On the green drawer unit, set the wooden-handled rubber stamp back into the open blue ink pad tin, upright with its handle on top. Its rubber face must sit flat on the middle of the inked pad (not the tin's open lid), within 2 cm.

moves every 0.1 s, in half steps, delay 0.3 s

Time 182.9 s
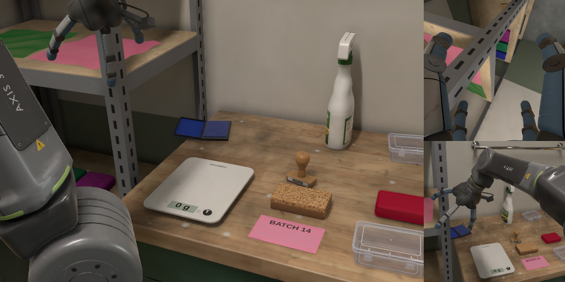C526 R441561484475581553411502454150t500414647i586500647m500586647r414500647e433510362

hold
R498504492t500506500i494500500m500494500r506500500
R495510478501498498500t500512500i489500500m500489500r511500500
R502526458500492494500t500511500i489500500m500489500r511500500
R516544437500486487500t500509499i490500499m500490499r510500499
R548560431501480483500t500506500i489500500m500489500r511500500
R578570434502476479500t500505500i489500500m500489500r511500500
R606574451502474479500t500505500i488500500m500488500r512500500
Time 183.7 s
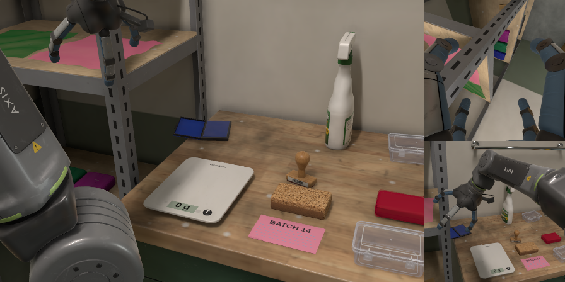C526 R441562481475581553412504453134t500425647i575500647m500575647r425500647e431511360

R623572464502474479500t500507500i489500500m500489500r511500500
R636570479500476479500t500508500i489500500m500489500r511500500
R641566488500478479500t500508500i488500500m500488500r512500500
R643562496500480481500t500509500i489500500m500489500r511500500
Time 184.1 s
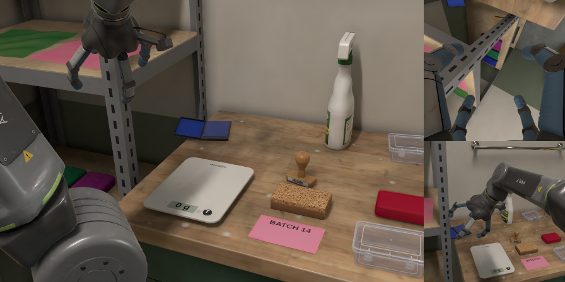C526 R451572471478583551418513444113t500433647i562500647m500562647r438500647e430512355

R644560500500480481500t500509500i495500500m500495500r505500500
R646558506501482483500t500508500i496500500m500496500r504500500
R647556507502484485500t500506500i499500500m500499500r501500500
R645556510502486487500t500506499i487500498m500487498r513500498
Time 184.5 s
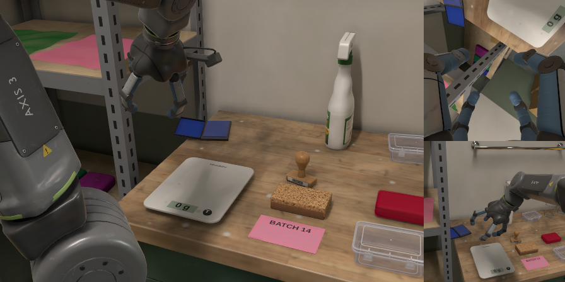C526 R472582469480585549428521434089t500443647i548500647m500548647r452500647e441508360

R646556512502488487500t500502500i499500500m500499500r501500500
R645556514501490489500t500503500i497500500m500497500r503500500
R645556514t500503500i505500500m500505500r495500500e635524532
R645558514501496496500i503500500m500503500r497500500e633532532
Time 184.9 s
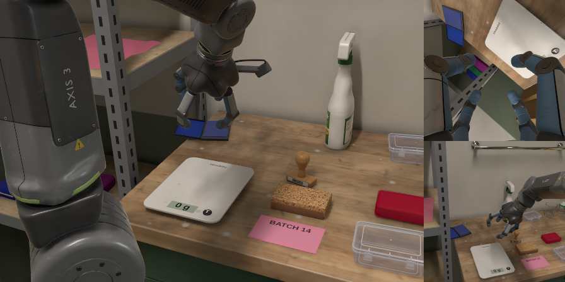C526 R494591470482586548436527428075t500452647i543500647m500543647r457500647e459506368

R646558514t500501500e622540536
R640558514e602542546
R631558512e582544555
R609552508e560540553
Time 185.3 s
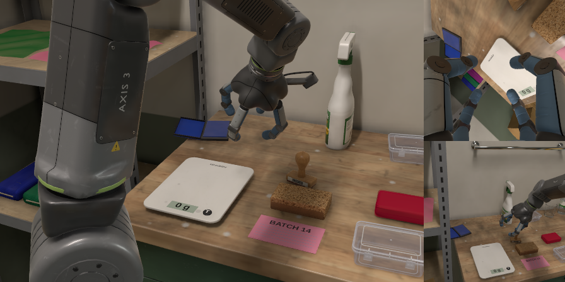C526 R516600473484587547441530425071t500456646i543500646m500543646r457500646e480509373

R585542505e541532546
R555528502e524520530
hold
R513506500
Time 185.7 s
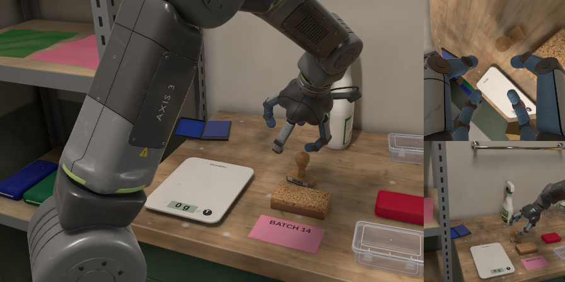C526 R538609475484586547442530425072t500456646i544500646m500544646r456500646e496517383

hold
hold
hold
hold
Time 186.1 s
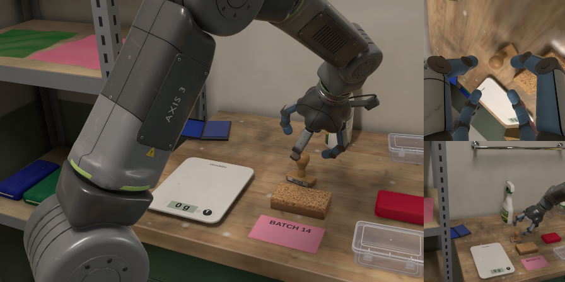C526 R544612475484587548442530425072t500456646i544500646m500544646r456500646e497518385

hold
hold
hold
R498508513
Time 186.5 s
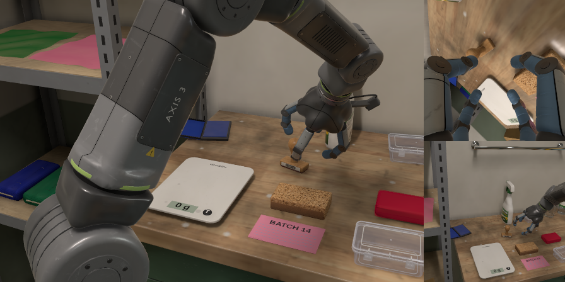C526 R544612475484587548442531425072t500456646i544500646m500544646r456500646e497518385

R497516530e499510530
R493526561e500522556
R491532586e499532578
R488538610e503546591
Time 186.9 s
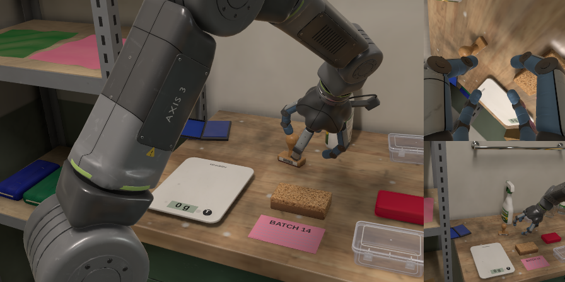C526 R544613477484586548441531425072t500456646i544500646m500544646r456500646e498519386

R487544621t500503500i497500500m500497500r503500500e499556601
R486548613t500508500i492500500m500492500r508500500
R486548596t500512500i488500500m500488500r512500500
R489542568t500502500i497500500m500497500r503500500
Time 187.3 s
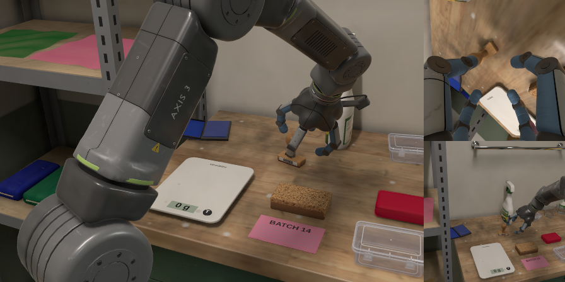C526 R542617489484587547441530425072t500456646i544500646m500544646r456500646e498522395

R493534544t500506499i490500498m500491498r509500498
R495522525t500504500i496500500m500496500r504500500
Rt500505499i495500499m500494499r506500499
Rt500500501i500500501m500500501r500500501
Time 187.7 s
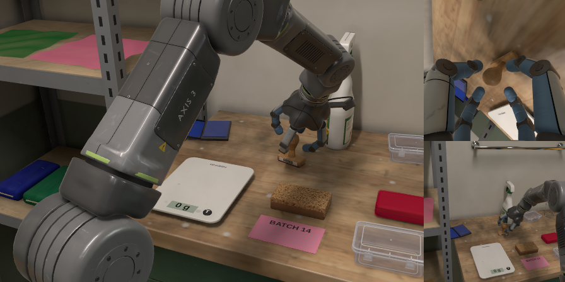C526 R540624503484587547442530425055t500464647i535500646m500535646r465500646e498531408

Rt500502500i497500500m500498500r502500500
Rt500506498i491500497m500492497r508500497
Rt500504500i497500500m500496500r504500500
Rt500503501i498500501m500498501r502500501
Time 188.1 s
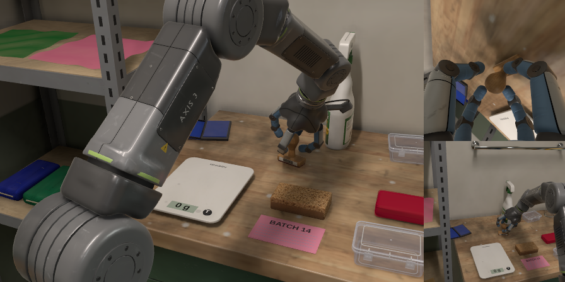C526 R540626505484587548442531425045t500469647i530500646m500530646r470500646e499533410

Rt500502501i499500502m500499502r501500502
Rt500504501i497500501m500497501r503500501
Rt500505500i496500500m500496500r504500500
Rt500505500i495500500m500495500r505500500
Rt500506500i495500500m500495500r505500500
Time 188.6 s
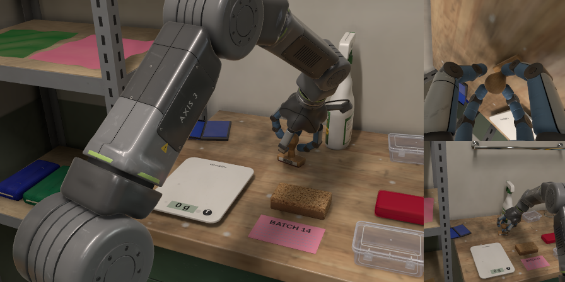C526 R540626505484587548442531425036t500474646i526500646m500526646r474500646e499533410

Rt500505500i497500500m500495500r505500500
Rt500502498i496500498m500496498r503500498
Rt500506496i489500495m500489495r510500495
Rt500511494i482500491m500483491r516500491
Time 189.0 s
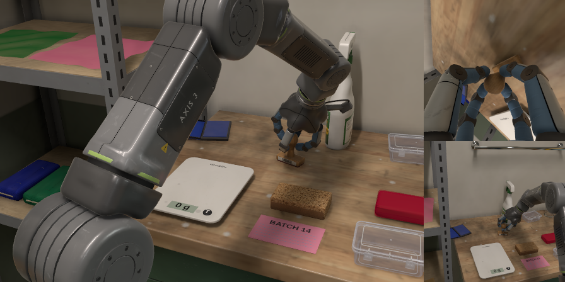C526 R540626505484587548442531425026t500480647i522500647m500522647r479500647e499533410

Ri483501492
Rm501484492r515500493
hold
Rm501484492
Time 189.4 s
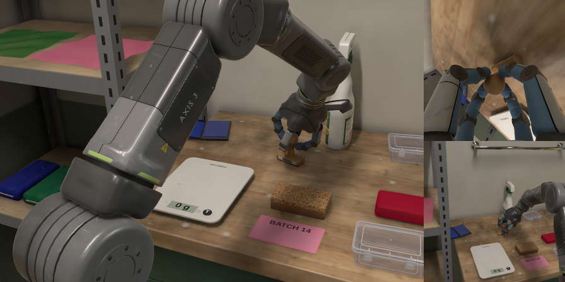C526 R540626505484587548442531425023t500482646i520499646m499520646r480500646e499533410

Ri483502492r516501493
hold
Rt500510495i482502491m501483491
Rm502483492
R500498500r516501492
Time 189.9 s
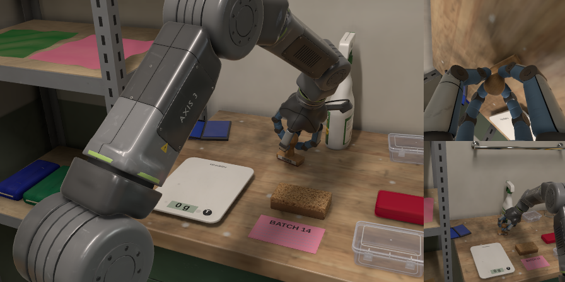C526 R540626505484587548442531425022t500482646i520499646m499520646r481500645e499533410

R500488500i483503491m503483491
R499470502
R490444509500504500500
R479424519500508500500
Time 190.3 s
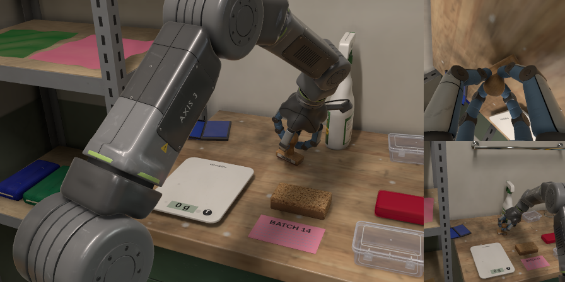C526 R540626505484587547442531425020t500483645i519499646m499519645r482500645e499533410

R457418538500518500500
R437424559500526500500i483505492m504483492r514501493e426476518
R418440580500532500500e414486533
R407456593500536500500e406500548
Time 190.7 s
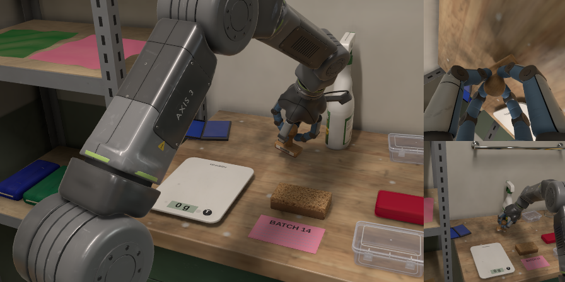C526 R539620506485587548440531426019t500484645i519499645m499519645r483500645e496531409

R401472601500538500500e402514557
R400484604500538500500e402526561
R399494606500538500500i482505491m504482491e403540565
R399500606499538498500e405552567
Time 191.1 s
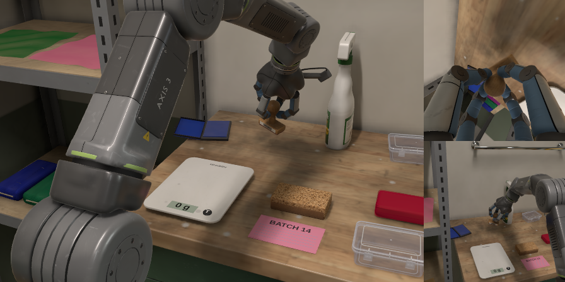C526 R528610517492587549430530435019t500484645i519499646m499519645r483500645e485528413

R399510606502538499500e406568569
R399518602501538498500e412580567
R410536588502536499500e426584560
R424548571502532499500t500508496i482506490m505482491
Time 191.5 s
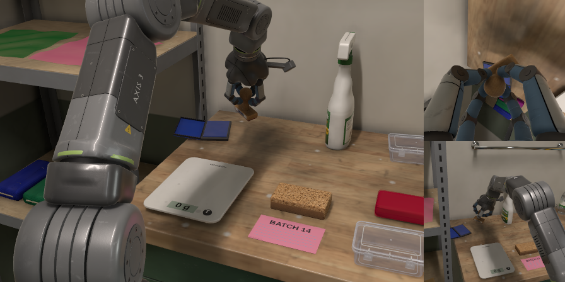C526 R513608532502587549418530451019t500484645i519499646m499519645r483500645e470533423

R449556547500522500500
R471552528
R487536512500506500500
Ri483507491r514500493
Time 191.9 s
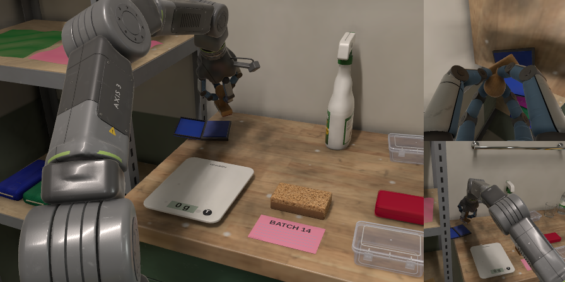C526 R498613548513587548410530469019t500484645i519499646m499519645r483500645e456548434

hold
hold
hold
R504504501497500503500
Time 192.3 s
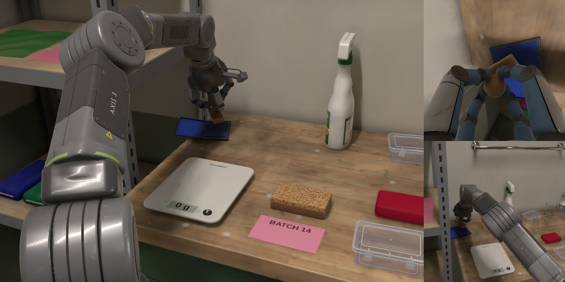C526 R496619550515587547409530472019t500484645i519499646m499519645r483500645e455551435

R506506500492500507500
R509510501483500513500m506483491
R509510501478500517500
R509514501477500520500
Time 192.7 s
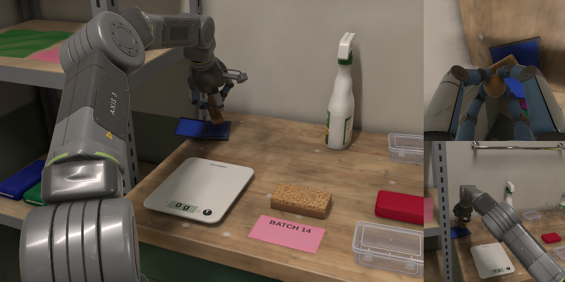C526 R496620550514588546408529472019t500484645i519499646m499519645r483500645e456552436

R508514498478500517500
R505516496485500513500
R505518496
Rt500507497i482508491m506482491r513501494
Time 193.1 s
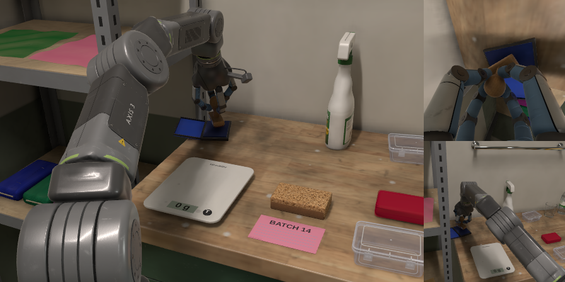C526 R497621550507593537407519470019t500484645i519499646m499519645r483500645e464560439

hold
R500502500
hold
hold
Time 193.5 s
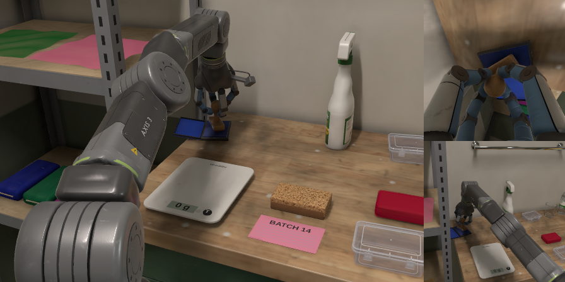C526 R497624550503595532406513469019t500484645i519499646m499519645r483500645e472569441

hold
Rt500503499i490503496m503491496r507500497
Rt500499500i499500500m500499500r501500500
Ri501500500m500501500r499500500
Rt500499500i501501500m500501500r499500500
Rt500498499i502501499m500502499r498500499
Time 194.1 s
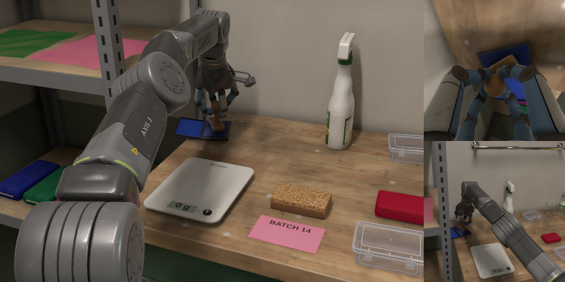C526 R497624550503595532406513469020t500484645i519499646m499520646r483500645e472569441

Rt500497499i502501499m500502499r497500499
Rt500493501i506501500m501506500r494500501
Rt500493501r494500501
Rt500495501i503500500r495500501
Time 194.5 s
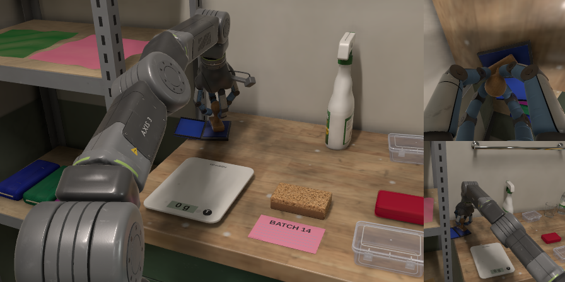C526 R497624550503595533406513469025t500481645i522499646m499522646r481500645e472569441

hold
R499494498t500494501i505500501m500506501r493500501
R500482494t500488501i511500501m500511501r488500501
R498458486t500484500i516500500m500516500r484500500
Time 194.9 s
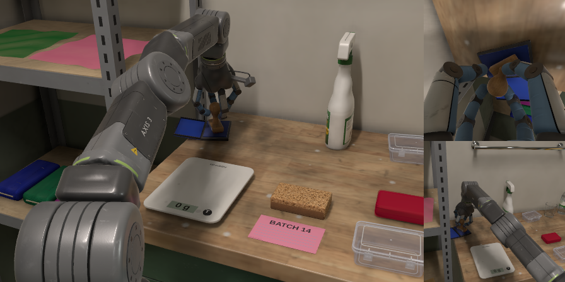C526 R497624550503595533406513469038t500474646i527500646m500528646r475500646e472569441

R497434478t500488500i513500500m500512500r487500500
R498408471m500506500
R498388467m500502500
R498378465
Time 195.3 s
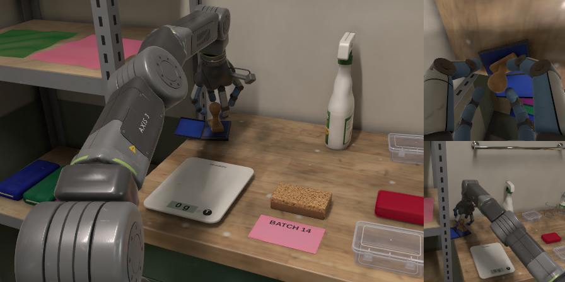C526 R497620549503595533406513469064t500460647i539500647m500540647r461500647e471567440

R496380468
R498396471
R500418479
R500446485
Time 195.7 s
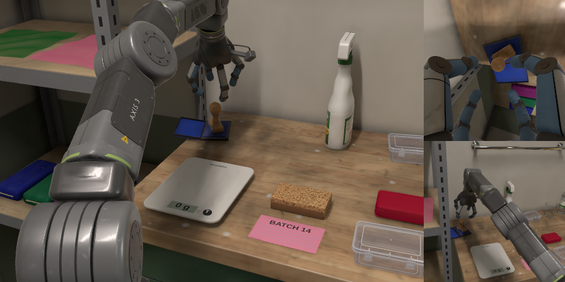C526 R497602543503594533406513469071t500456647i544500647m500544647r456500647e467554436

R500470492
hold
hold
hold
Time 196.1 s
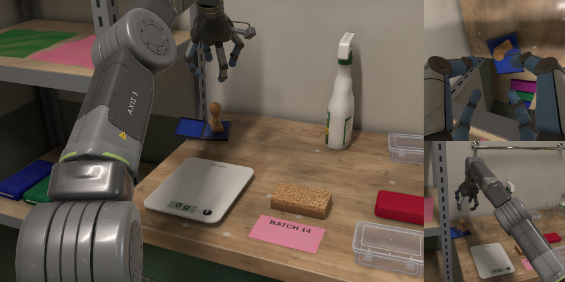C526 R497591541503594533406513469072t500456647i544500647m500544647r456500647e468551435

hold
hold
hold
hold
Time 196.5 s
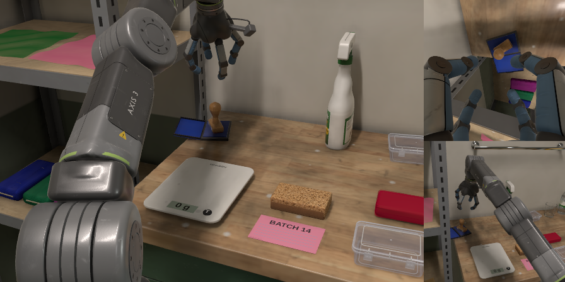C526 R497590540503595533406513469072t500456647i544500647m500544647r456500647e468550434

hold
hold
hold
hold
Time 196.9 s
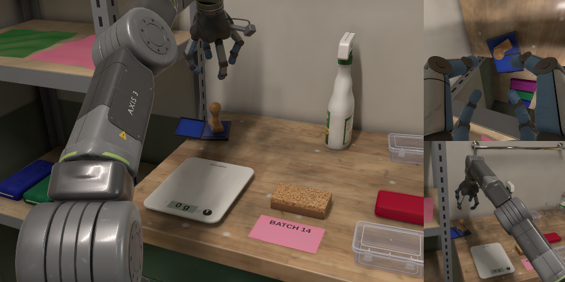C526 R497590540503595533406513469072t500456647i544500647m500544647r456500647e468550434

hold
hold
hold
hold
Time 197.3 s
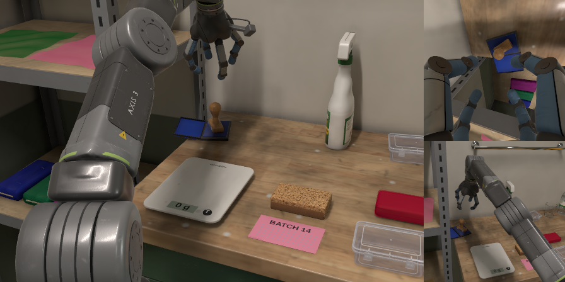C526 R497590540503595533406513469072t500456647i544500647m500544647r456500647e468550434

done
